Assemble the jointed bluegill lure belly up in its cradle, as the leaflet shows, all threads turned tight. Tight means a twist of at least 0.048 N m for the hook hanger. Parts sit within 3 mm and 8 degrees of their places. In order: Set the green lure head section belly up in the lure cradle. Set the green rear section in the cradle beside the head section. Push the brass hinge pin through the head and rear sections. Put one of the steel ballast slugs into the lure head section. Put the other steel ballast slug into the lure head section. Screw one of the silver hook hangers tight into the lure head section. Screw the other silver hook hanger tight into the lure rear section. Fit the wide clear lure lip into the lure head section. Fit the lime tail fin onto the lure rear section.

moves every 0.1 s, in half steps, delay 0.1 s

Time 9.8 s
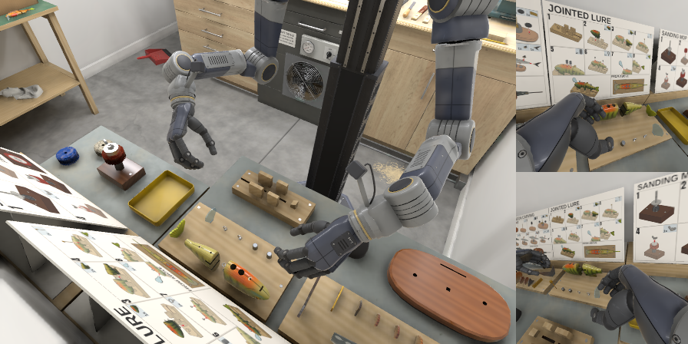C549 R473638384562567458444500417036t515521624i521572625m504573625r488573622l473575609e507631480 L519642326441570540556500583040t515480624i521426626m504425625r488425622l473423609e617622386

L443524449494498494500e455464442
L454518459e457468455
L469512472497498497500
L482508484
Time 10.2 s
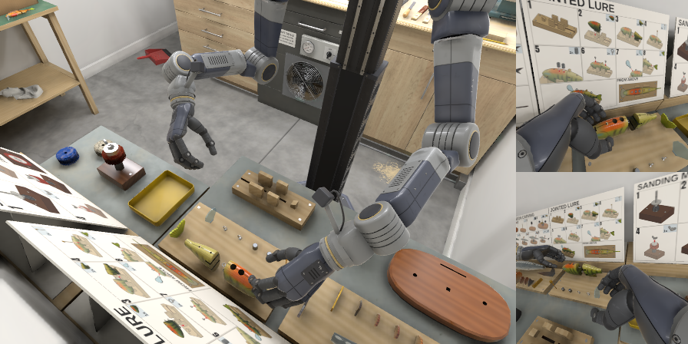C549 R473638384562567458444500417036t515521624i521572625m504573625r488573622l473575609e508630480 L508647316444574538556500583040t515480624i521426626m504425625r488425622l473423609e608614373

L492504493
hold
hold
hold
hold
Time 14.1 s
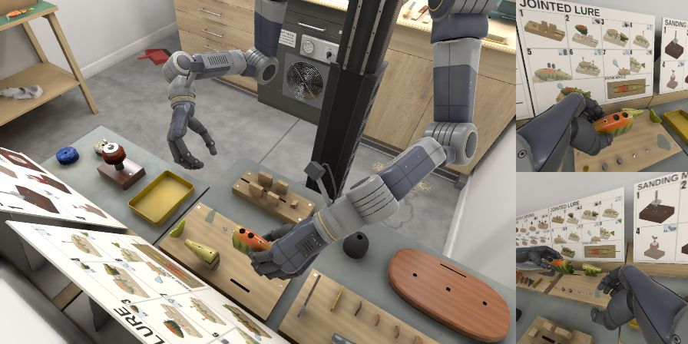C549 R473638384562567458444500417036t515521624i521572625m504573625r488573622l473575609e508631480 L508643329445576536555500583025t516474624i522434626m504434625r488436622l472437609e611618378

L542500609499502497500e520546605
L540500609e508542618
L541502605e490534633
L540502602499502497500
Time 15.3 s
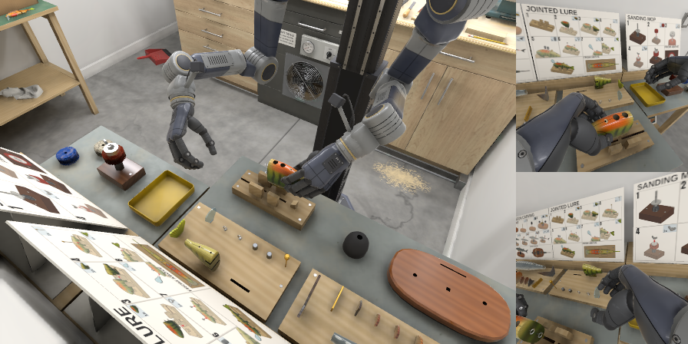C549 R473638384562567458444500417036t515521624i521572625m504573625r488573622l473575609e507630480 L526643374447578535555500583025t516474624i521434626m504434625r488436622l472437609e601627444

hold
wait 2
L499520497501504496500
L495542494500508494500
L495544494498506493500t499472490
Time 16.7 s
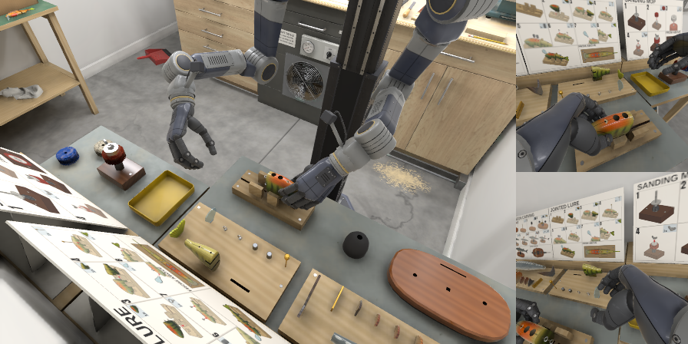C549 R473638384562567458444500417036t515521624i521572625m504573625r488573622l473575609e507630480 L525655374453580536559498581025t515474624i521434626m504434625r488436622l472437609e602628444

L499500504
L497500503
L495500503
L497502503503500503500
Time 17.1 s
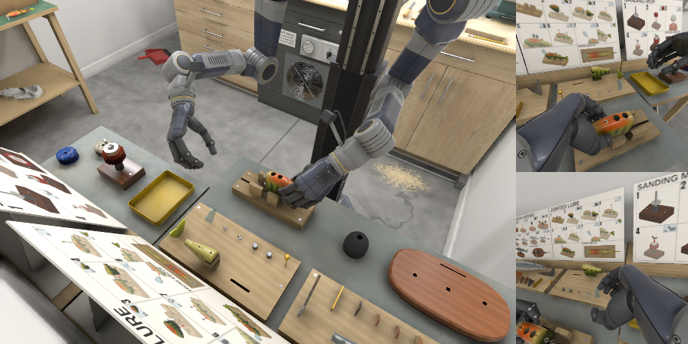C549 R473638384562567458444500417036t515521624i521572625m504573625r488573622l473575609e507630480 L525655375452580536559498581025t515474624i521434626m504434625r488436622l472437609e602628444

L499504502505500506500
L504504501504500508500
L506506500506500508500
L507508498506500508500
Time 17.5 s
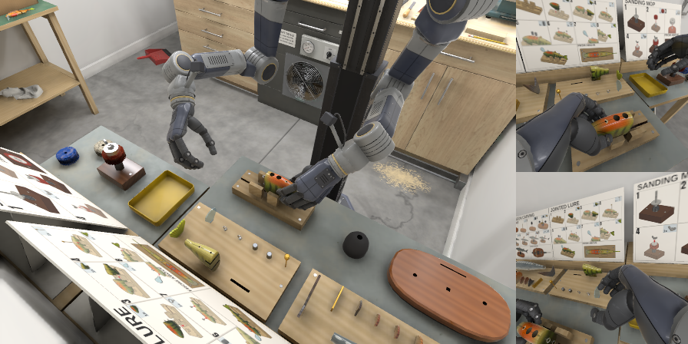C549 R473638384562567458444500417036t515521624i521572625m504573625r488573622l473575609e507630480 L524656375450578538559498581025t515474624i521434626m504434625r488436622l472437609e601628444

L507508498506500508500
L506508500504500508500
L504506499503500505500
L504504499
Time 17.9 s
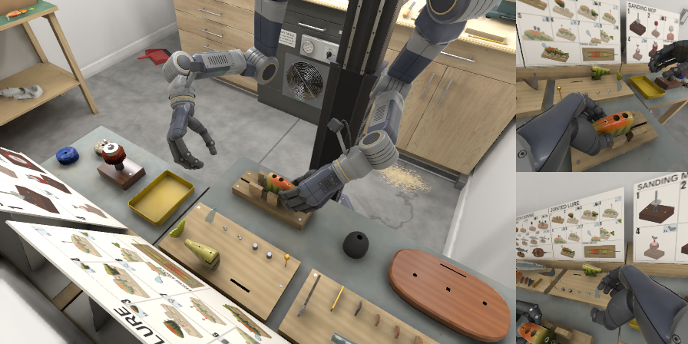C549 R473638384562567458444500417036t515521624i521572625m504573625r488573622l473575609e507630480 L525657374446573541559499581025t515474624i521434626m504434625r488436622l472437609e601627445

hold
hold
hold
R500504479501500503500 Lt499485496i499509498m501504499r500503499
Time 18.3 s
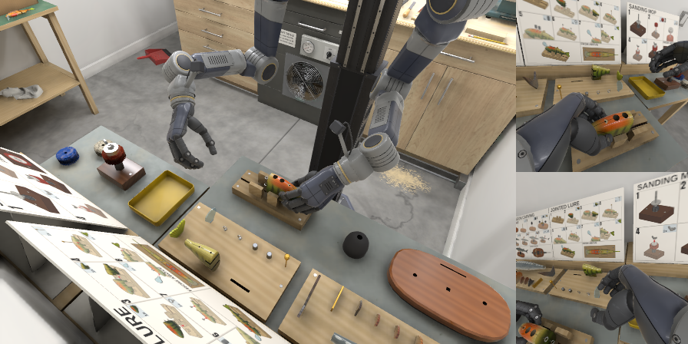C549 R473638384562567458444500417036t515521624i521572625m504573625r488573622l473575609e507630480 L526658374445572541559499581025t515474624i521434626m504434625r488436622l472437609e601627444

R499508456 L501500503500502500500t499500500i500501500m500501500r500501500
R496512432503498503500 Lt500502500i500499500m500499500r500498500l500498500
R494516417503500505500 Lt500502500i500497500m500497500r500497500l500497500
R494518406502500507500 Lt500503500i500496500m500496500r500495500l500495500
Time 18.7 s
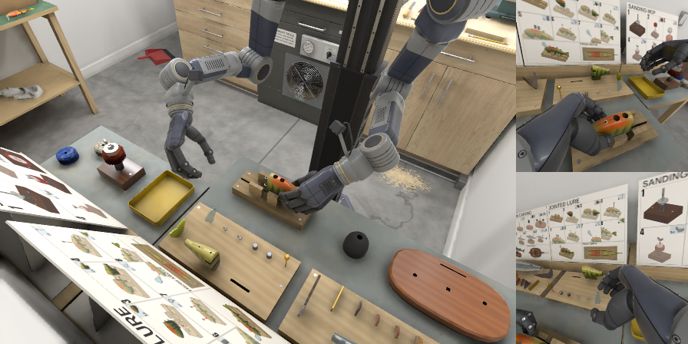C549 R473640376561568460445500416036t515521624i521572625m504572625r488573622l473575609e500629477 L526658374445573541559499581028t515476625i521433626m504433626r488436622l472437609e601628444

R494518404502500507500 L502494501t500507500i500492500m500492500r500490500l500490500
R494518404502502507500 L507472498t500508500i500491500m500492500r500490500l500487500e495502496
R495518406503502505500 L513450491t500506500r500492500l500488500
R496514417503502505500 L518438474501498503500t500502500i500497500
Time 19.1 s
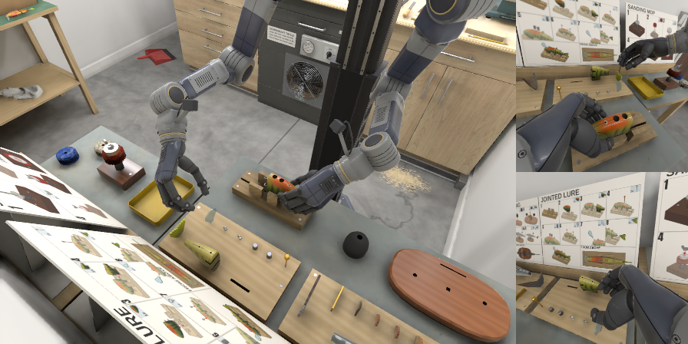C549 R471644355559572462446500416036t515521624i521572625m504572625r488573622l473575609e488623466 L526655374445573542559499580042t515482625i521425626m504426626r488426622l472427610e600628444

R496510432501502504500 L522436455
R498506453501502504500 L529448427503496505500
R500504473 L530460409504496508500
R502502488 L530470411504496508500
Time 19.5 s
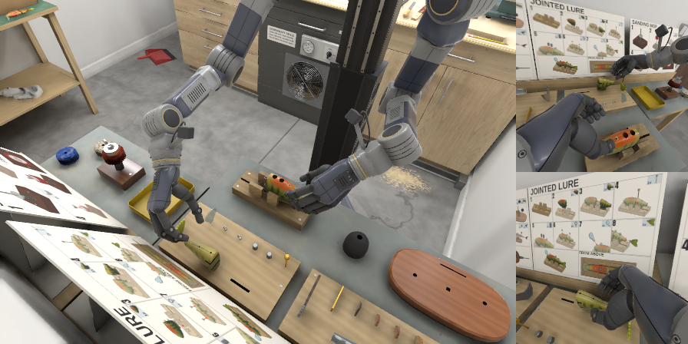C549 R469647339557574463445500416036t515521624i521572625m504572625r488573622l473575609e482617454 L530643364443571541558499582047t515484625i521422626m504423626r488423622l472420609e606631431

L524474424502496507500
L517482447500496506500
L509488469
L504494489
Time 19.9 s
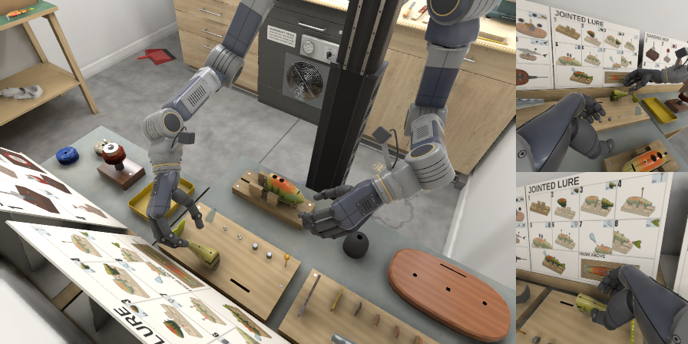C549 R470648337556574463445500417036t515521624i521572625m504572625r488573622l473575609e482616452 L535637347439567541556500583046t515484625i521422626m504423626r488423622l472420609e616630412

hold
hold
hold
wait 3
R508516496
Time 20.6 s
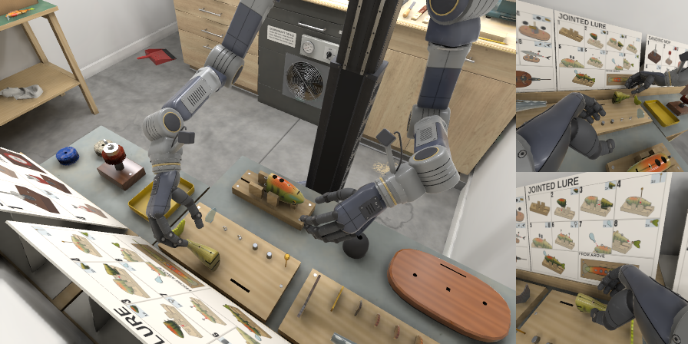C549 R469648338556574463445500417036t515521624i521572625m504572625r488573622l473575609e482616452 L535637345438567541555500583046t515484625i521422626m504423626r488423622l472420609e616630410

R513534491
R516540490
R513538491
R510532495
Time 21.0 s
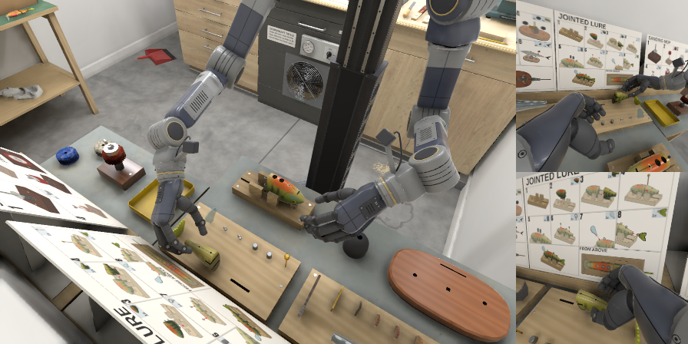C549 R471654336556574463445500416036t515521624i521572625m504572625r488573622l473575609e483616451 L535637345438567541555500583046t515484625i521422626m504423626r488423622l472420609e616630410

R507522498
R504510501
hold
hold
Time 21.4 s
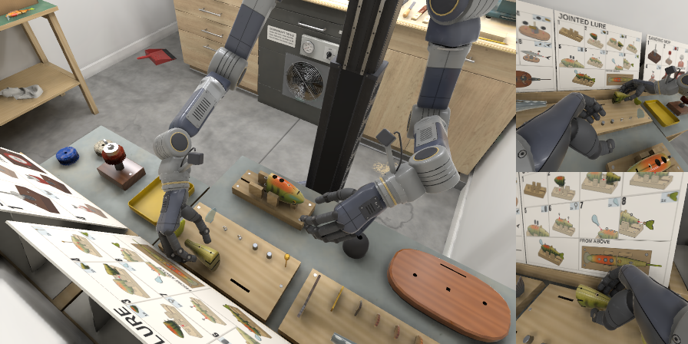C549 R473659335556574463445500417036t515521624i521572625m504572625r488573622l473575609e485616449 L535637345438567541555500583046t515484625i521422626m504423626r488423622l472420609e616630410

Rt500504500i500495500m500495500r500495500l500496500
hold
Rt500504500i500495500m500495500r500495500l500496500
Rt500503500i500495500m500495500r500495500l500495500
Rt500503500i500495500m500495500r500495500l500495500
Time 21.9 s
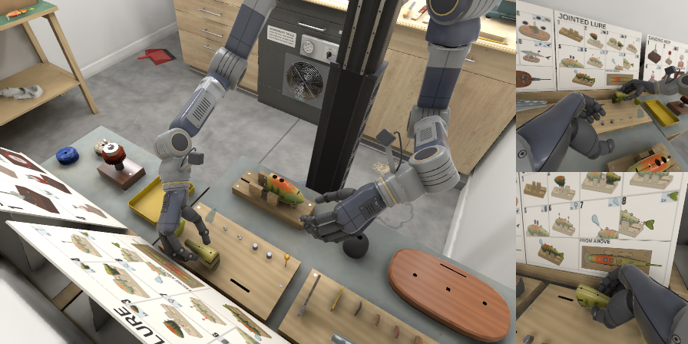C549 R473659335556574463445500417028t515525624i521568625m504568625r488568622l473571609e485617450 L535637345438567541555500583046t515484625i521422626m504423626r488423622l472420609e616630410

Rt500503500i500495500m500495500r500495500l500495500
Rt500503500i500495500m500495500r500495500l500494500
Rt500499500i500499500m500495500r500495500l500494500
Rt500505499i500497499m500499499r500495500l500494500
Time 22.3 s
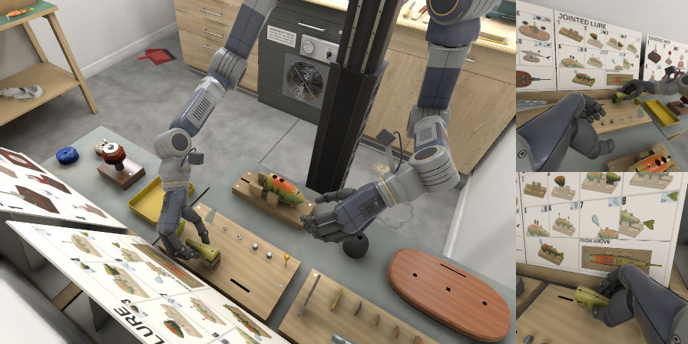C549 R473659335556574463445500417021t515527624i521563626m504563626r488562622l472565610e485617450 L535637345438567541555500583046t515484625i521422626m504423626r488423622l472420609e616630410

Rt501516495i500493497m500497498
Rt502527491i499488495m500496497
Rt503528490i499486495m500494497r500495498
Ri499485495m500493497r501494498
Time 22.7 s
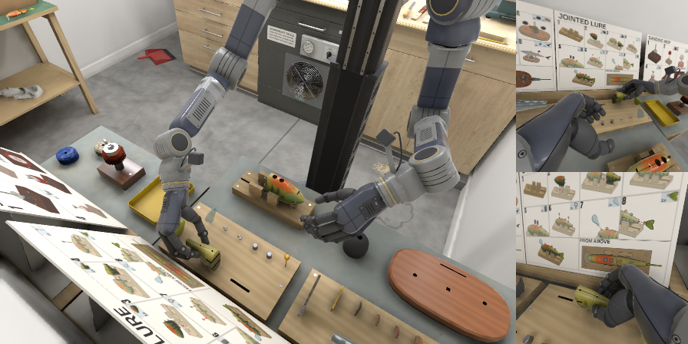C549 R473659335556574463445500417018t515529624i521562625m504562625r487559622l472559610e485617450 L535637345438567541555500583046t515484625i521422626m504423626r488423622l472420609e616630410

Ri500484495m501492497l500499500
Rt502525491
hold
hold
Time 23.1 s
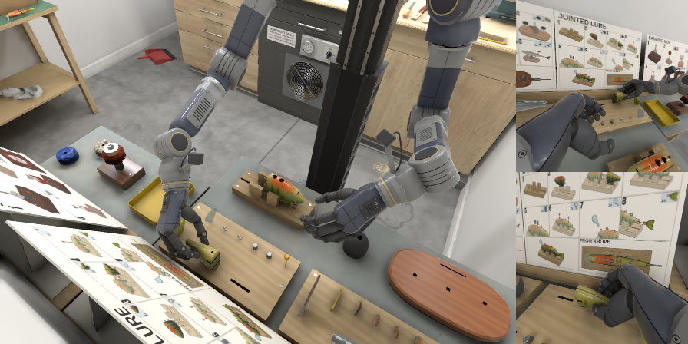C549 R473659335556574463445500417017t516529624i522562625m504561625r488558622l472559610e485617450 L535637345438567541555500583046t515484625i521422626m504423626r488423622l472420609e616630410

R501474503
R501448503
R505430512
R511426526e488504524
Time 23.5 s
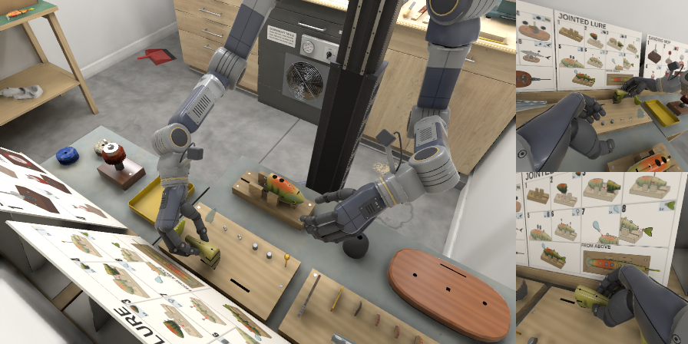C549 R473654335556574463445500417017t516529624i522562625m505561625r488558622l472558610e484616450 L535637345438567541555500583046t515484625i521422626m504423626r488423622l472420609e616630410

R525448556499498502500
R539476585499496502500
R546492600500496500500
R548498603500496500500
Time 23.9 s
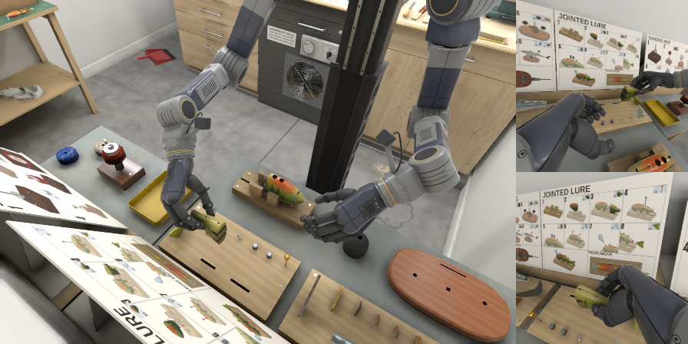C549 R478643346555575463445499416017t516529624i522562625m505561625r488557622l472558610e487622461 L535637345438567541556500583046t515484625i521422626m504423626r488423622l472420609e616630410

R548502603500494500500
R548504603498494499500 L502500501
R548504603498494499500
R548504601499494502500
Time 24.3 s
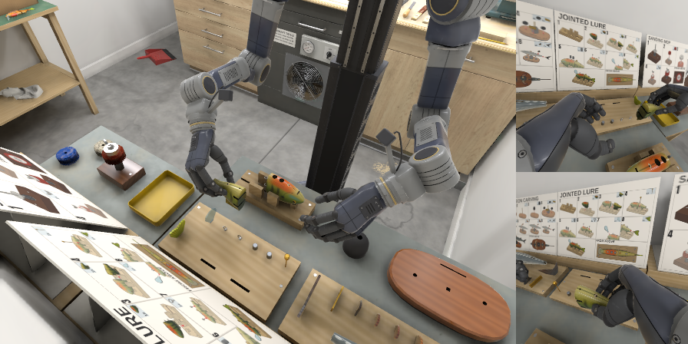C549 R488643368556575464447498415017t516529624i522562625m505561625r488557622l472558610e505630476 L535637345438567541556500583046t515484625i521422626m504423626r488423622l472420609e616630410

R543502591499494502500
R536502578
R525502556
R517504534
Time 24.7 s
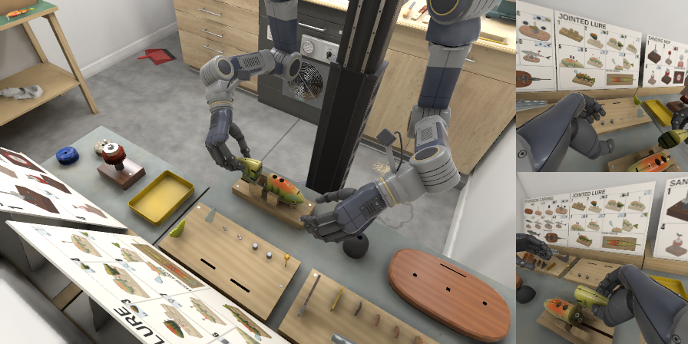C549 R497643387556575464449496414017t516529624i522562625m505561625r488557622l472558610e529631484 L535637345438567541556500583046t515484625i521422626m504423626r488423622l472420609e616630410

R507502517500496500500
R502500507t500526490m500494498r500495498
hold
hold
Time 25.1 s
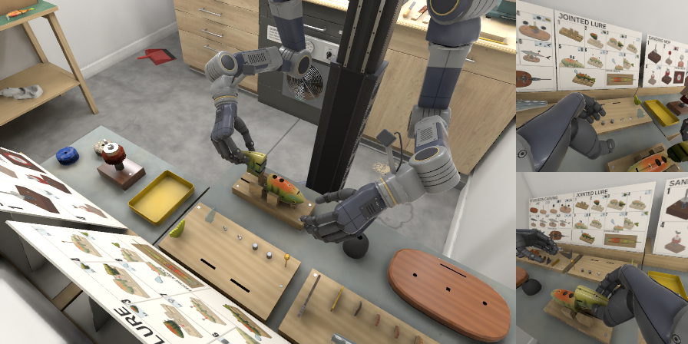C549 R499643392556575465451496413017t516529624i522562625m505561625r488557622l472558610e534630485 L535637345438567541555500583046t515484625i521422626m504423626r488423622l472420609e616630410

L501498503
hold
hold
R501522498506504500500
R502544494511506499500
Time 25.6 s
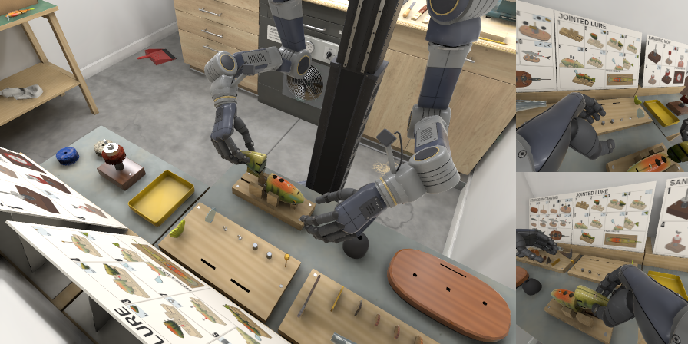C549 R499644392557575465451497413017t516529624i522562625m505561625r487557622l472558610e534630485 L535637345438567541555500583046t515484625i521422626m504423626r488423622l472420609e616630410

R504546495508504500500
R503538499503502503500
R501526503
R501512503
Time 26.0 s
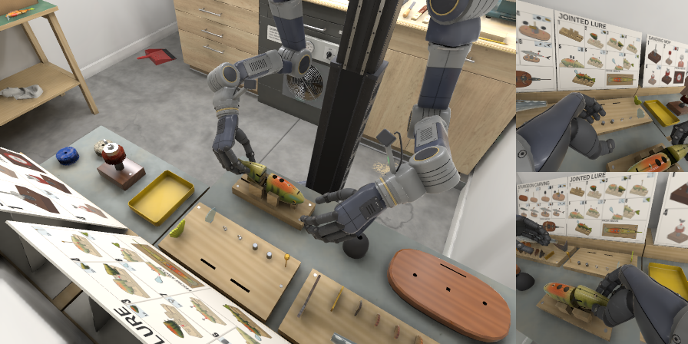C549 R499653391555577468448501414017t516529624i522562625m505561625r487557622l472558610e535629486 L535637345438567541555500583046t515484625i521422626m504423626r488423622l472420609e616630410

R501504504
R502502507
R504500508
R506500508
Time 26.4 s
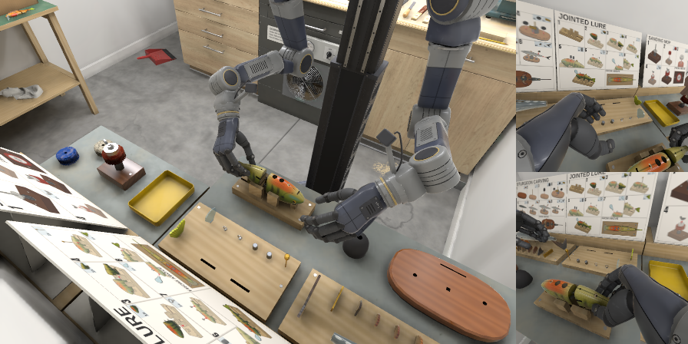C549 R499655391555577468448501414017t516529624i522562626m505561625r487557622l472558610e536629486 L535637345438567541555500583046t515484625i521422626m504423626r488423622l472420609e616630410

R503500505
R500500500
R498502499499500497500
R496504501497500495500
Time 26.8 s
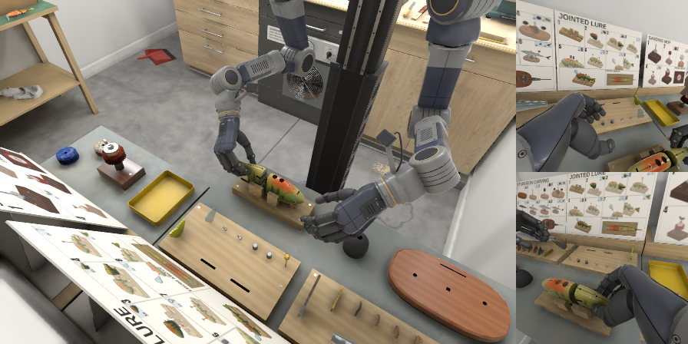C549 R500655392555577468448501414017t516529624i522562625m505561625r487557622l472558610e537629486 L535637345438567541555500583046t515484625i521422626m504423626r488423622l472420609e616630410

R495506503495500494500
R497508503496500492500
R499508504496500492500t499526491i498484494r501494497
R499506502495500494500
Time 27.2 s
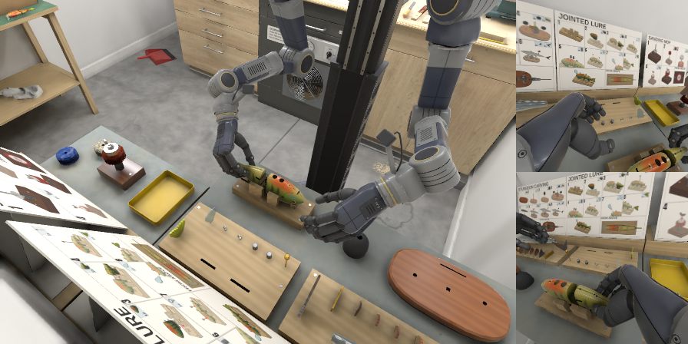C549 R499657392558574466448501414017t516529624i522562626m505561625r487557622l472558610e536629486 L535637345438567541555500583046t515484625i521422626m504423626r488423622l472420609e616630410

R504504499
R512500495
R515500492r501496498
R515502492e507498498
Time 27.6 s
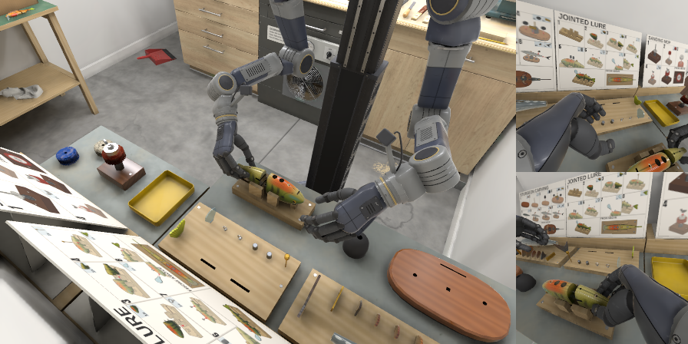C549 R500657391560572464448501414017t516529624i520562625m504561625r488556621l472558610e537629486 L535637345438567541555500583046t515484625i521422626m504423626r488423622l472420609e616630410

R513502493
R512500495
R509500497
R507500498
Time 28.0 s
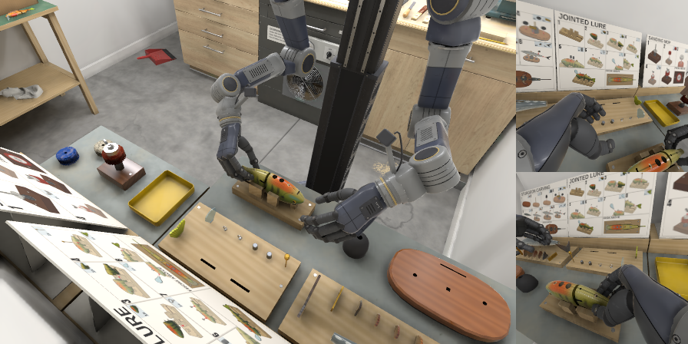C549 R502657389560572464448501414017t516529624i520562625m504561625r488557621l472558610e538629486 L535637345438567541555500583046t515484625i521422626m504423626r488423622l472420609e616630410

R504502499
hold
hold
R502500501
hold
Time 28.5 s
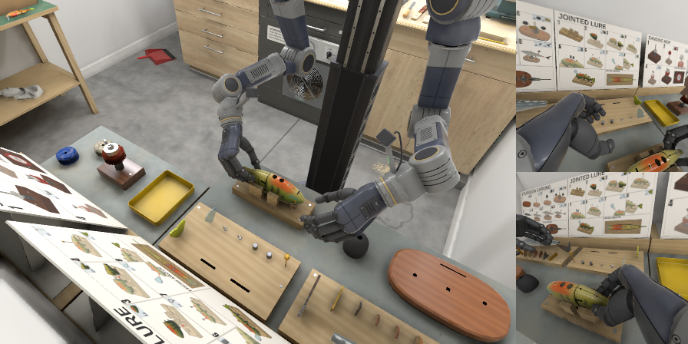C549 R503657389560572464448501414017t516529624i520562625m504561625r488557621l472558610e538629486 L535637345438567541555500583046t515484625i521422626m504423626r488423622l472420609e616630410

hold
R501500503
Rt498522492i500486495m500495498r500497499 Lt500496500i500505500m500503500r500503500l500502500
R502500501t499510497i500494498m500498499r500499500 L495502496494504494500t500494499i500505499m500502499r500504500l500504500
R504500499t500499500i500501500m500501500r500501500 L488506490485512487500t500497500m500502500r500502500l500501500
Rt500498500i500502500m500502500r500502500l500502500 L480512483475520478500t500495499i500504499m500502499r500501500l500502500
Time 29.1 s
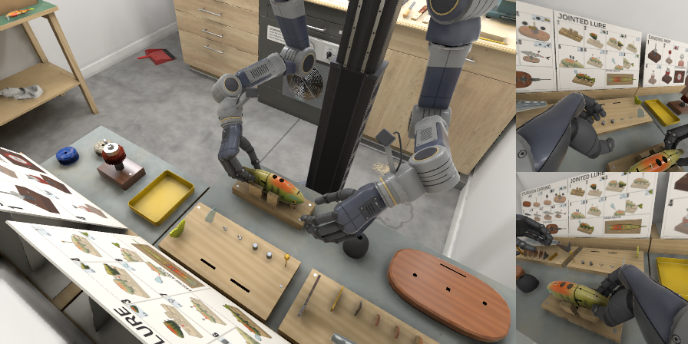C549 R503657389560572464448501414018t516529624i520562625m504561625r488557621l472558610e538629486 L535637345440569540556501583041t515481624i521426626m504425625r488425622l472422609e617630409

Rt500497500i500503500m500503500r500503500l500504500 L473516479469524472500t499500500i500499500m500501500
Rt500497500i500504500m500504500r500504500l500505500 L467518477463526470500i500499500m500501500
R499498502501502498500t500492500i500509500m500510500r501509500l500515500 L467518477461528469500
R496478505m500512501r500509500 L469518480464528468500
